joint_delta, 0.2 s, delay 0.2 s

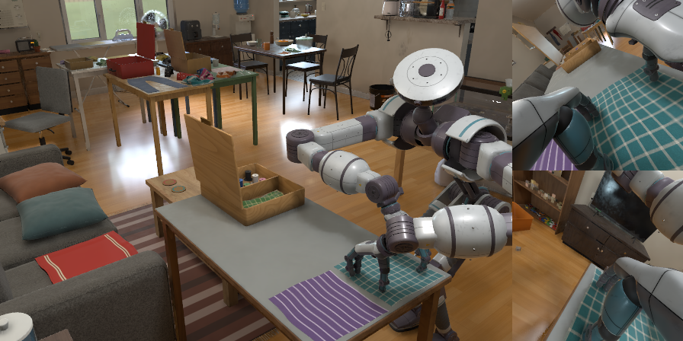R joints 122 7 -94 110 83 -50 2, 468 310 21, 0 1 -100, -21 98 1, 87, tips 21 4 153, 30 112 155, 5 112 154. L joints 125 75 -96 108 117 -58 -56, 652 339 21, 1 0 -100, -20 98 0, 88, tips 21 -4 153, 30 -112 155, 6 -112 155. Torso joints 263. Base. Camera 1440 1294 915, -36 -84 -40, -91 41 -3

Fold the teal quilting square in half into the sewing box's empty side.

R498500498499497501500488t500511500i500494500m500496500 L497500500499499502499489t500489500i499506500m500504500 B500500500
